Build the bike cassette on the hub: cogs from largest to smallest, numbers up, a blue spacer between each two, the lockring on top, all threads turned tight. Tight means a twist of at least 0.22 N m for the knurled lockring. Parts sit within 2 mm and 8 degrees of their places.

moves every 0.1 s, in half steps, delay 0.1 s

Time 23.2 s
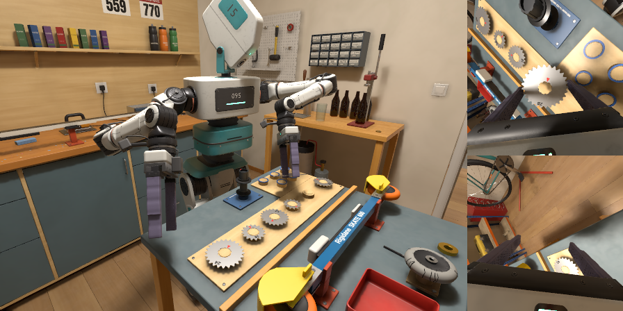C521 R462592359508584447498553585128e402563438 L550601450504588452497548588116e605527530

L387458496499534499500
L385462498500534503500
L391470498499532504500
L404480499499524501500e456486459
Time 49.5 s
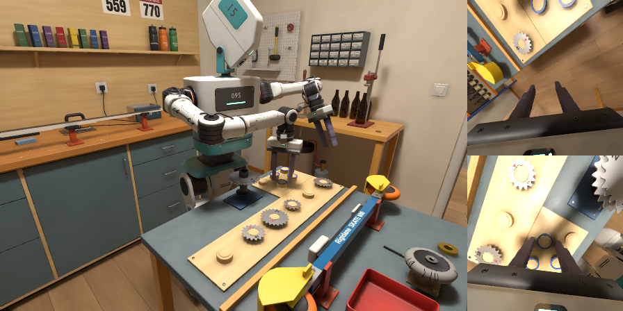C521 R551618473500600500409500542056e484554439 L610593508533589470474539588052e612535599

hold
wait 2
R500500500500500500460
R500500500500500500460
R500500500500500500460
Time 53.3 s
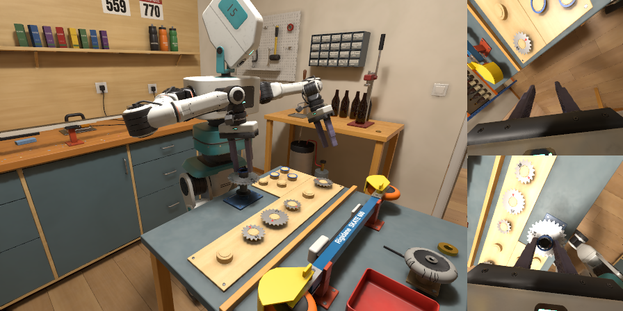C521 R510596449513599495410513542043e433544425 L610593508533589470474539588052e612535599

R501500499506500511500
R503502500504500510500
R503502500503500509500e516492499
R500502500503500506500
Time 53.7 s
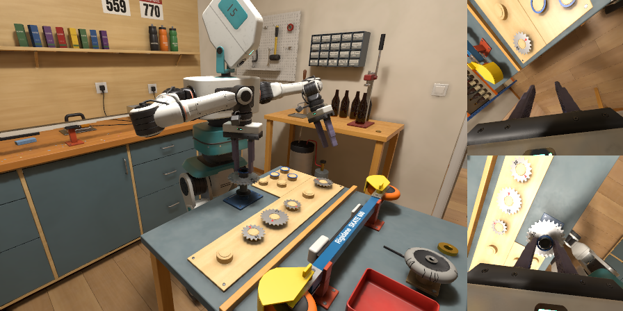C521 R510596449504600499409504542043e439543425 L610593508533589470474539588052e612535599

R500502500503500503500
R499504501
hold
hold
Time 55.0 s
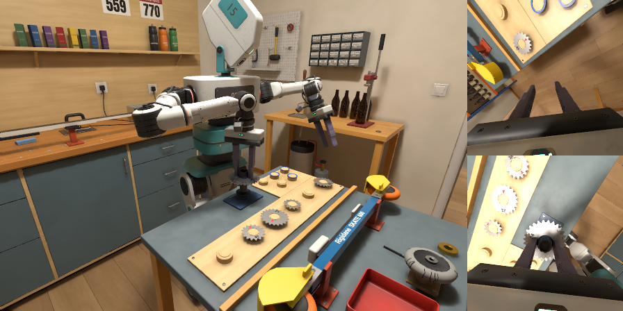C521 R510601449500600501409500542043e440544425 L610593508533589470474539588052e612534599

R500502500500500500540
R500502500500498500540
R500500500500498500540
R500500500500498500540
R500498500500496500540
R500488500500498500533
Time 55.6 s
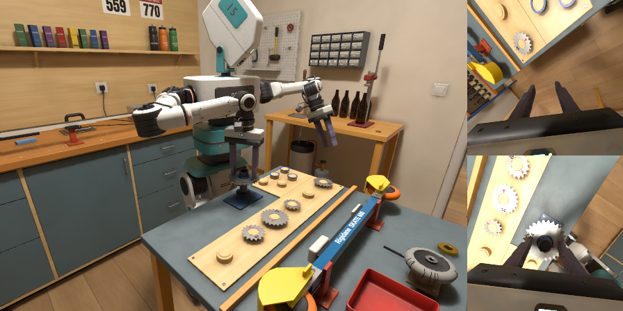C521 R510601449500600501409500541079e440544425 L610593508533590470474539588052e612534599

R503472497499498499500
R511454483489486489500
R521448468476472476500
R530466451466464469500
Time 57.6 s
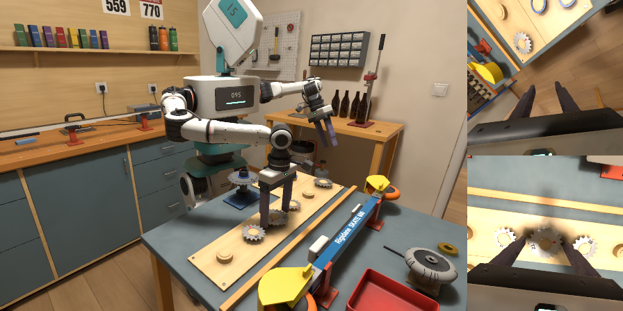C521 R534620412500600500428500430101e461549428 L610593508533589470474539588052e612534599

hold
R500500500500500500460
R500500500500500500460
R500500500500500500460
hold
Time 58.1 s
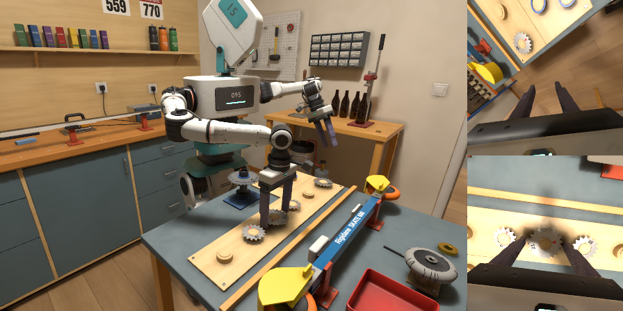C521 R534620412500600500428500430099e461549428 L610593508533589470474539588052e612534599

R500500500500500500460
R500500500500500500490
R500496500500502500490
R500484500499504499490
R500470503496508496500
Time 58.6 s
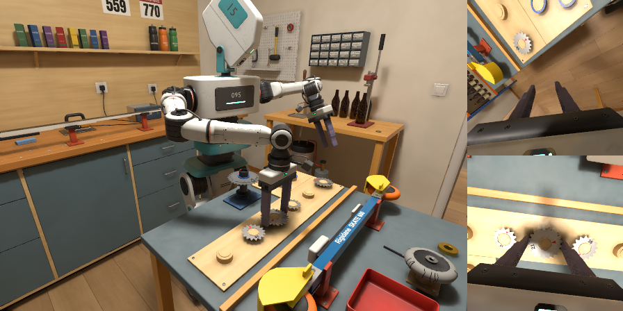C521 R534619412500600500428500431087e461549428 L610593508533590470474539588052e612534599

R494452511489524486500
R489438517482540476500
R484440521479546465500
R484446524479548459500
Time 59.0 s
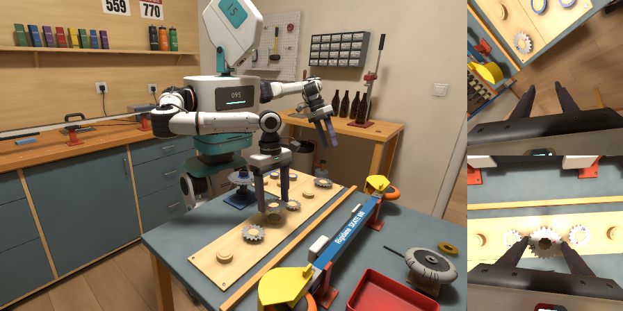C521 R532608415512598488415504448087e451545426 L610593508533590470474539588052e612534599

R484452530483550457500
R483452531493554459500
R479454535506556463500
R476456538514558469500
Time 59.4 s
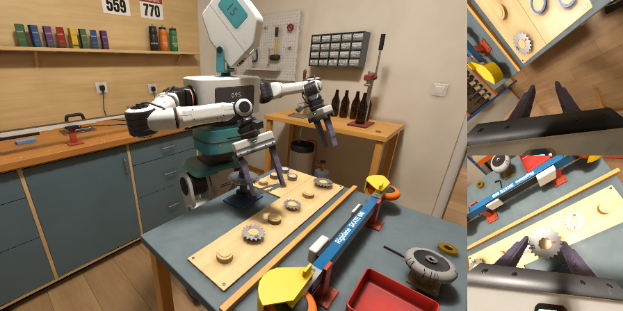C521 R528597421534589469406529483087e434544425 L610593508533590470474539588052e612534599

R476460541523560475500
R474462542527560479500e492488500
R471466545530560482500e497486500
R467472549533560482500e493490501
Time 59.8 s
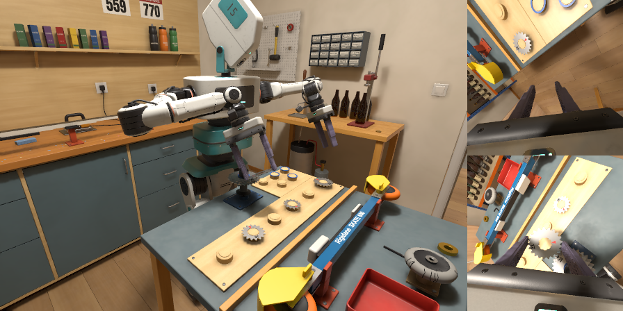C521 R523588430536588468416545530087e429543425 L610593508533590470474539588052e612534599

R464480555533560485500
R461490558531560486500
R463510559530556487500
R464524555524548490500
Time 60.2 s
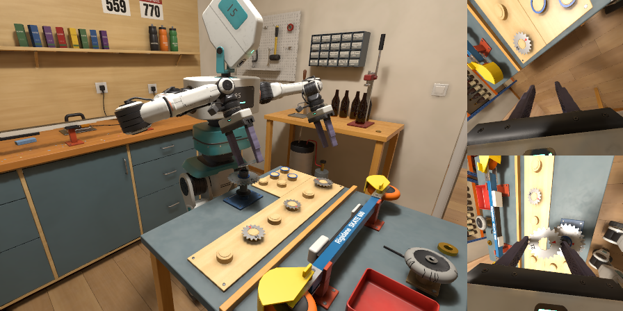C521 R515585442534590473445542573087e428542426 L610593508533590470474539588052e612535599

R474528539516534493500
R484524524510520496500
R493514513504510499500
R499504504
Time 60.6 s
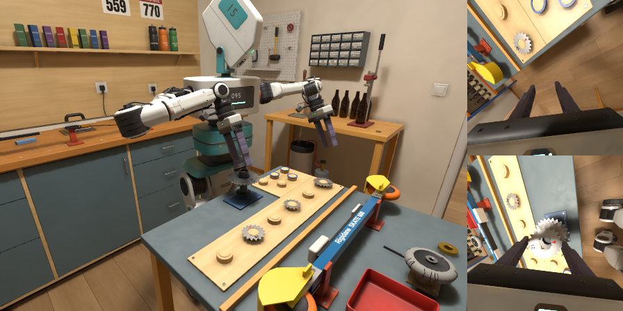C521 R510590450532591476465535587087e426545426 L610593508533590470474539588052e612535599

R500500500500500500500
hold
R500500500501500501500
R501506501503500509500
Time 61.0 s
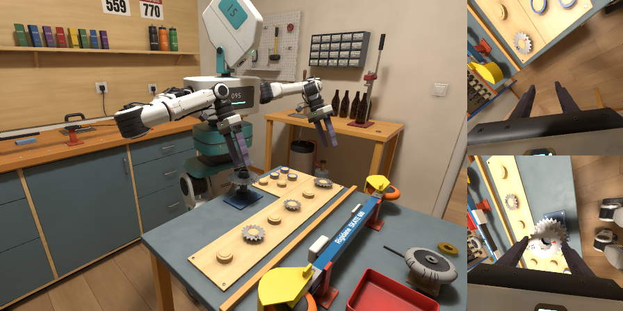C521 R510591450532592476466535587087e427545426 L610593508533589470474539588052e612535599

R501510499506500517500
R501516499508502526500
R500518500511502528500
R500514500508500523500e540488497
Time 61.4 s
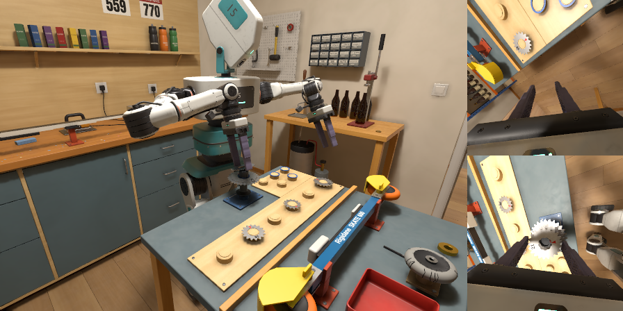C521 R510593450518596480462525589087e433544425 L610593508533589470474539588052e612535599

R500510500506500517500e530480499
R500506500e516482499
R501506499e503488500
R500504497501500501500
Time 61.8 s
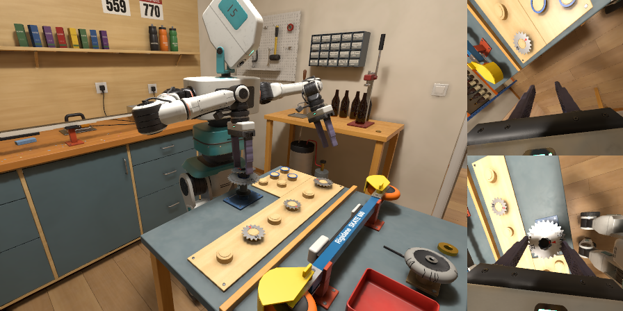C521 R510596450507598484460517590087e440541425 L611592508533589470474539588052e612535599

R500502497504500501500
R503500497508500503500
R503500497511500506500
R503500497511500506500
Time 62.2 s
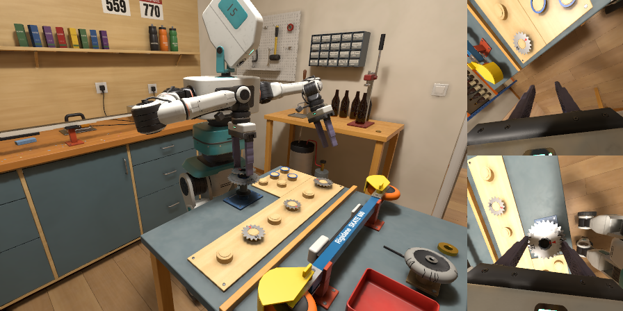C521 R510596449505599489459512591087e440541425 L610593508533589470474539588052e612534599

R503502497510500504500
R501502499510500504500
R500502500508500503500
R500502500506500503500
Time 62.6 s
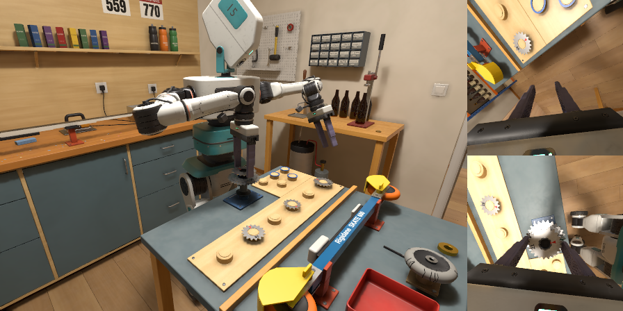C521 R510596449501600497459503591087e440542425 L610592508533589470474539588052e612534599

R499504501
R499504501501500501500
hold
hold
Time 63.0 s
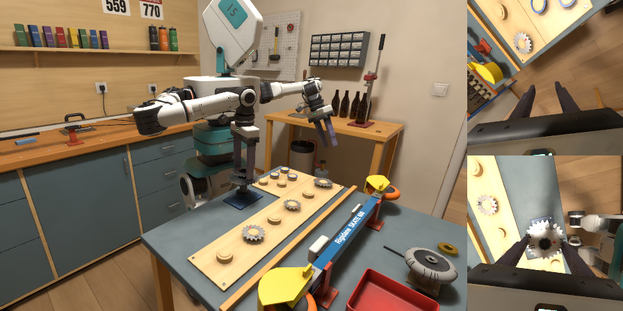C521 R510597449500600500459500591087e441543425 L610593508533589470474539588052e612534599

R500502500
R500508500
R500516500
R500516500
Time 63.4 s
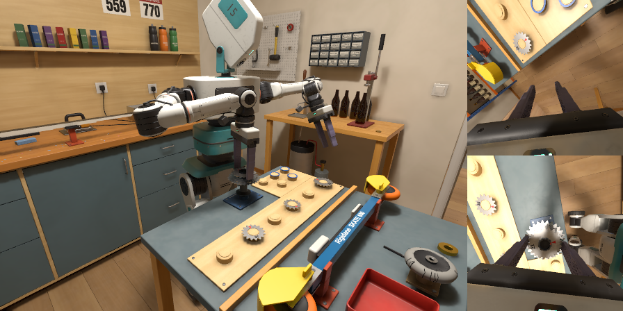C521 R510598449499600500459500591087e440543425 L610593508533589470474539588052e612534599

R501514501
hold
R500502500
hold
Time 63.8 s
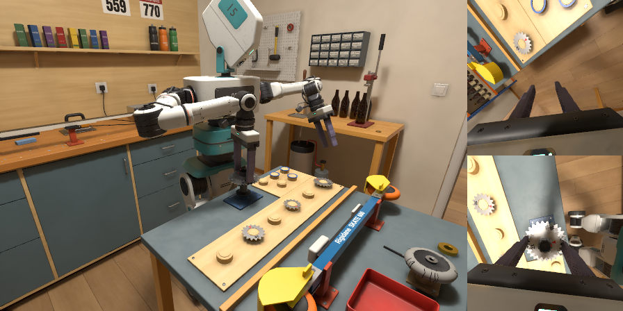C521 R510601449500600500459500591087e440544425 L610592508533589470474539588052e612534599

hold
R500500500500500500510 L500500500500500500504
R500500500500500500509
hold
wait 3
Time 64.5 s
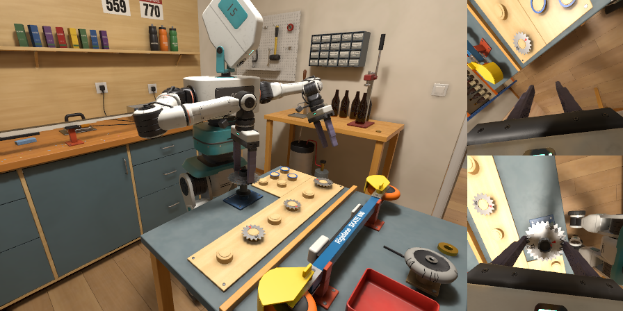C521 R510601449500600500459500591096e440544425 L610593508533589470474539588056e612534599

R499492499 L489500497
R497480497 L472502491501504499500
R485472479492498491500 L445506484504510501500
R464472452479496479500 L412512477507518507500
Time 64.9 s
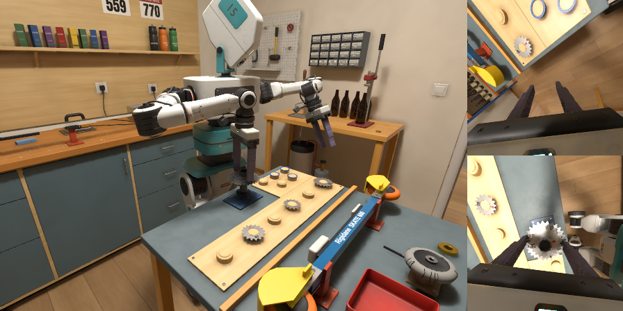C521 R510598448500600499459501591096e440543425 L606593507533590470476538589056e613534597

R445476430466496469500 L391516472510526513500
R435484418452496466500 L386522470513532518500e509468415
R433488412452494474500 L386530470513534516500e508470408
R427490406466492494500 L388532470510534510500e503478398
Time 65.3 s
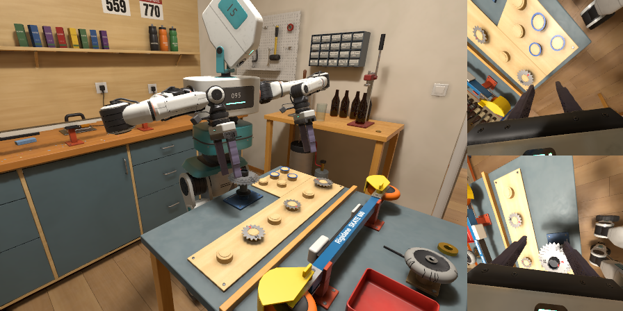C521 R497593433523593471460536584096e415542429 L583597500518594473491529595056e616528581

R420494399480494511500 L390538471513534510500e495484387
R419498398486496517500 L393542471521534513500
R419500398487494518500 L398548474528530511500
R420500399490494518500 L410552477534524509500
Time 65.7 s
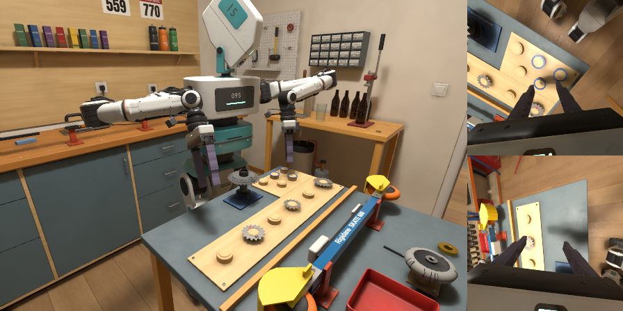C521 R480592411519589458453546575096e394542440 L559606494505598483514516598056e614524555

R420500399490496518500 L431550481528518506500
R420502399489496520500 L460546488516512504500
R424500403490496518500 L484538498
R427500409491496514500 L497526500
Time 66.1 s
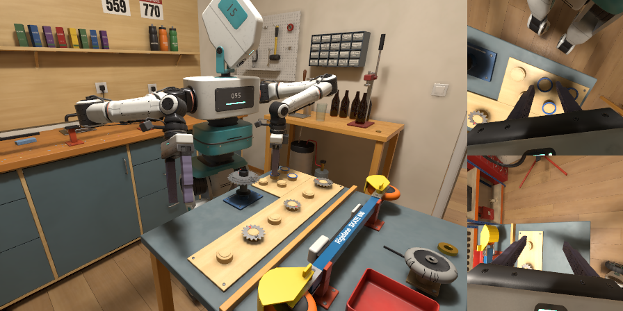C521 R463592389508587452444544570096e387542446 L547616491501600500525500597056e606528532

R440500425494498508500 L500516500
R458500446497498506500 L500506500500500500500
R478500469
R492500489
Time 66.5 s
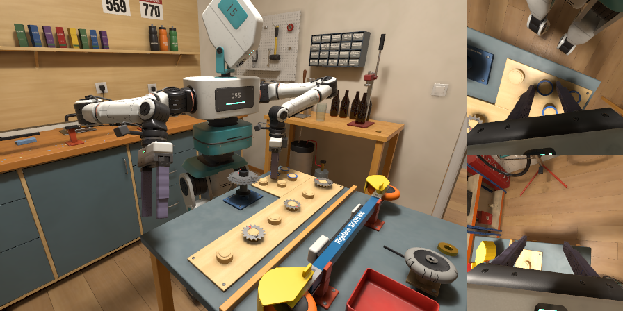C521 R451592374504586450440542568096e385542448 L546619491500600500525500597056e606531531

hold
hold
hold
L501500499500500500460
L500500500500500500460
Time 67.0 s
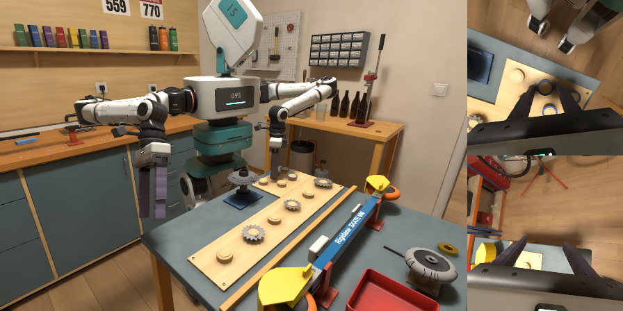C521 R450592374504586449440542567096e385542448 L546619491500600500525500597056e606531531

L500500500500500500460
hold
hold
L500500500500500500460
L500500500500500500490
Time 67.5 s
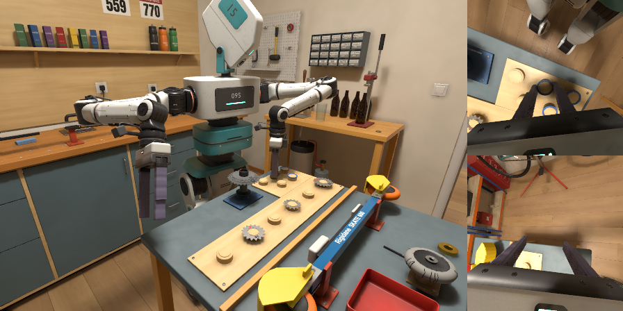C521 R450592374504586449440542567096e385542448 L546619491500600500525500597042e606531531

L500500500500500500490
L500494500500500500490
L499480499
L489462486490500501500e496470504
L472442469475500500500e494460503
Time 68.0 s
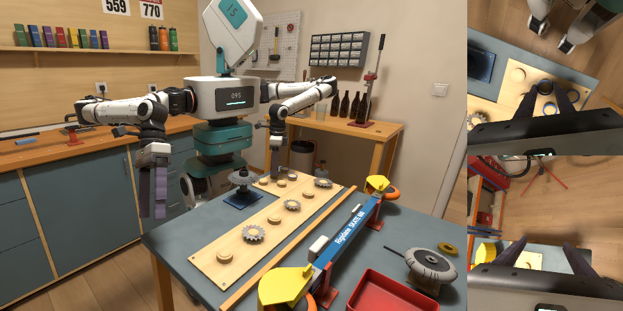C521 R451592374504586449440542567096e385542448 L546616490500600499525501597042e606530531

L459434453458500500500
L452440443442500504500
L445446436445502507500
L435444429465502510500
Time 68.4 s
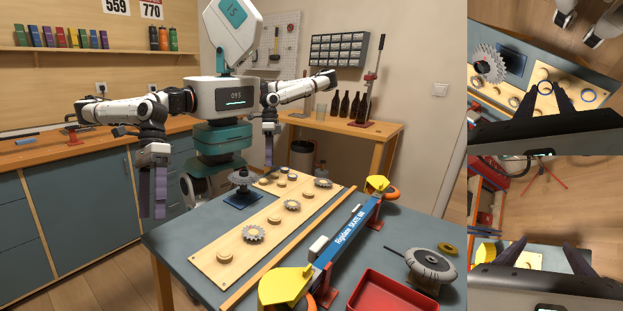C521 R451592374504586449440542567096e385542448 L537603480499594465525534591042e605523532

L428446419482502513500
L424452415490502513500e456486447
L427462418491502511500e449486446
L433470423494502508500e448494447
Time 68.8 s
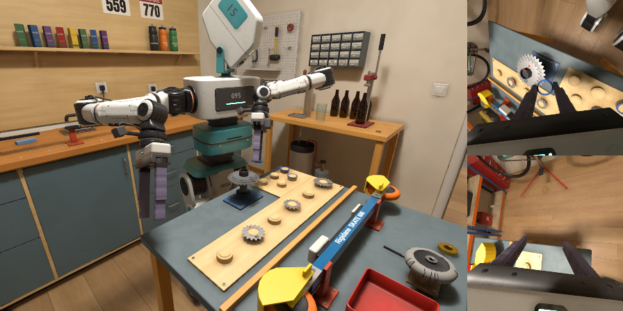C521 R451593374504586449440542567096e385542448 L521592462491588453523548585042e598520523

L448482439496502504500
L463492460
L480498477
hold
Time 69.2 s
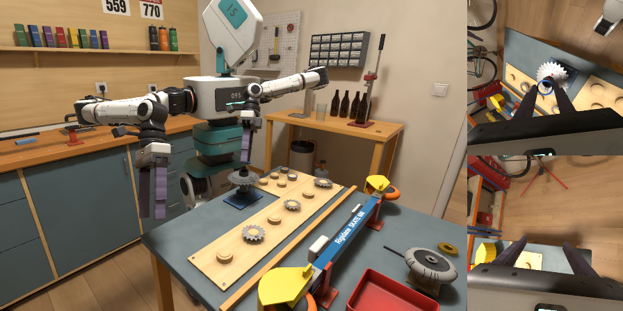C521 R451592374504586449440542567096e385542448 L511589451488586451522551583042e588519513

hold
hold
L500500500
hold
L500504500507500499500
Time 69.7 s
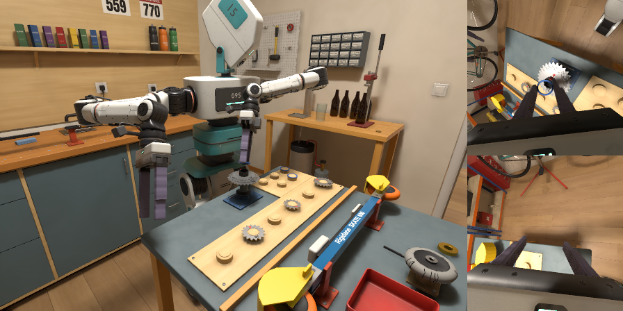C521 R451592374504586449440542567096e385542448 L511589450488586451522551583042e587520512

L500510500514500497500
L501514499523500494500
L500518500528500495500
L500518500531500495500
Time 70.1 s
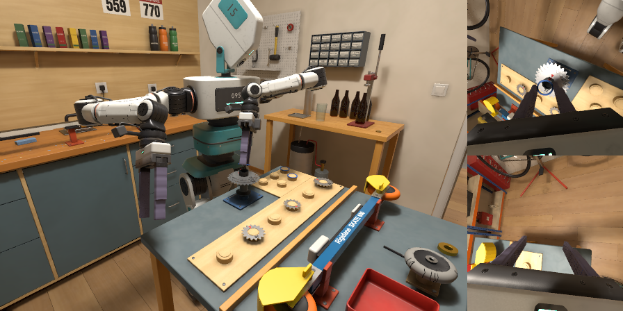C521 R451592374504586449440542567096e385542448 L511590450490591460523542588042e584520510

L500518500528500495500
L500514500523500494500
L500510500516500496500
L500508500
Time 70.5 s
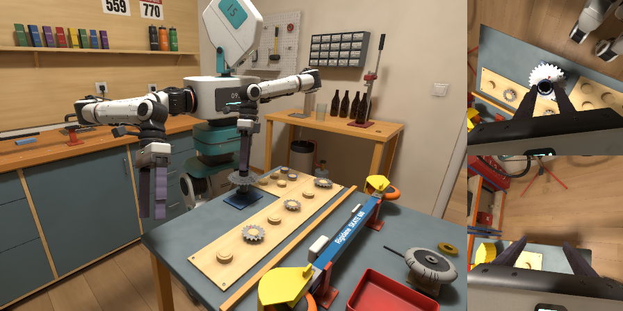C521 R450592374504586449440542567096e385542448 L511594450494598480525521595042e577522505

L499506499501500499500
L500504497501500499500
L500502497504500499500
L500502497509500497500
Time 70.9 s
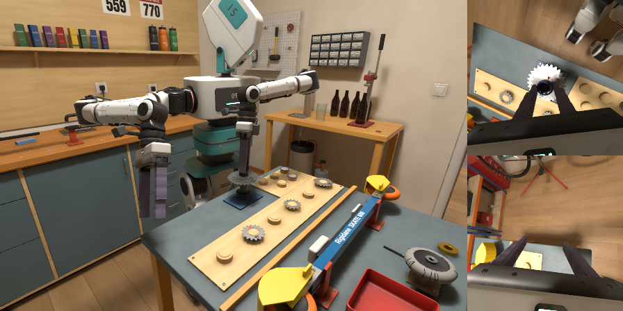C521 R451592374504586449440542567096e385542448 L510595450495599484525517595042e575523503

L499500496511500497500
L499500496514500497500
L499500499513500496500
L499500499509500497500
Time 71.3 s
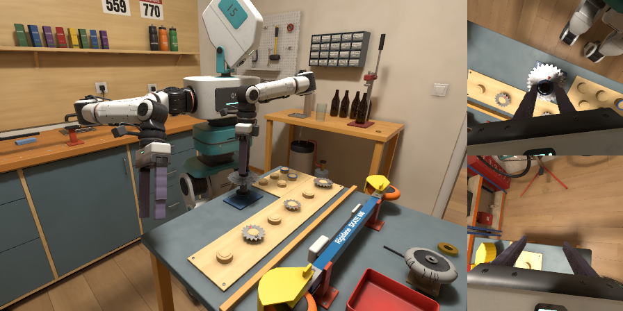C521 R451592374504586449440542567096e385542448 L510596449497600493525508596042e571524501

L499502499507500499500
L500502500506500500500
L501504501504500499500
hold
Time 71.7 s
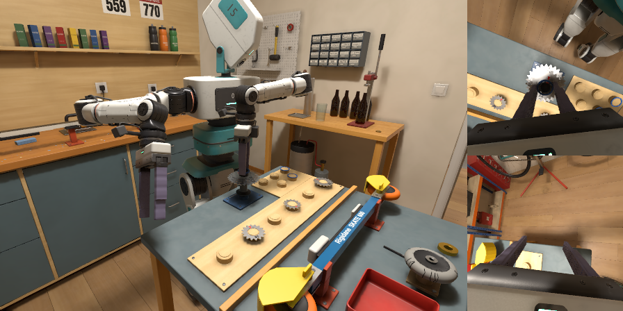C521 R451592374504586449440542567096e385542448 L510596449499600499525501597042e568525499

L500502500
L500502500
hold
hold
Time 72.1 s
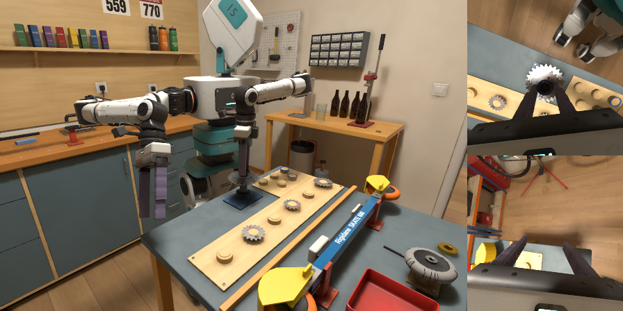C521 R451592374504586449440542567096e385542448 L510597449499600500525500597042e567525499

hold
L500506500
L500514500
L500514500
L500510500
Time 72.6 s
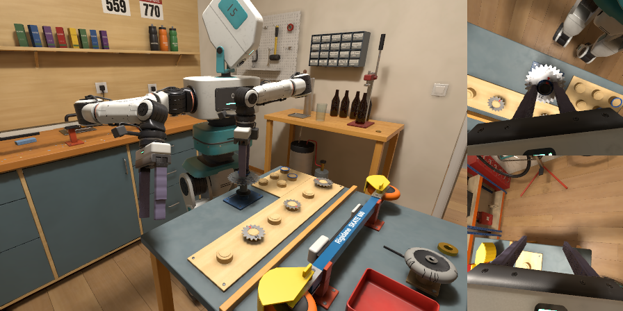C521 R451592374504586449440542567096e385542448 L510598449499600500525500597042e567526499

L500506500
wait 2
L500502500500500500540
L500500500500498500540
L500500500500496500540
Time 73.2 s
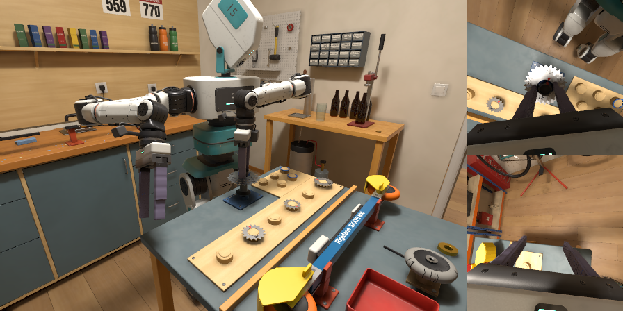C521 R451592374504586449440543567096e385542448 L510599449499600500525500597042e567526499

L500498500500498500540
L501486501500502500538
L508472503496504501500
L534466506479504504500
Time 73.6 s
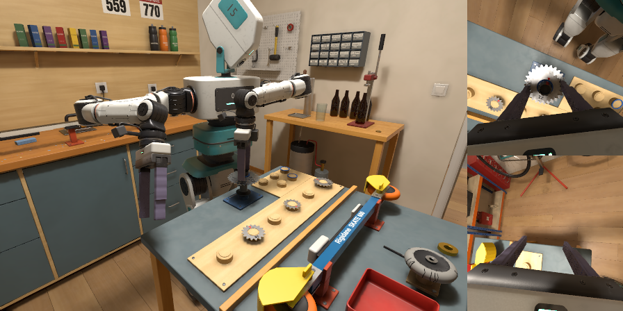C521 R451592374504586449440542567096e385542448 L510598449499600500524500597082e567526499

L561468513460504505500
L578480519448502504500
L583494522441502502500
L590508529453506495500
